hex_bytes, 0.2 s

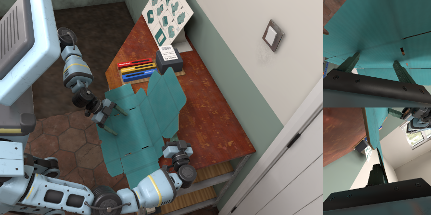R 114 982 637, -24 -1 97, -88 -41 -22, 0. L -111 1103 738, 76 63 -19, 37 -18 91, 96. Base. Camera 1120, 6 79 61, 100 -8 0

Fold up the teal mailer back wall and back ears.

8958947EF7AE8E75F3FFF7FD80E80D8F096572D1FC800800800
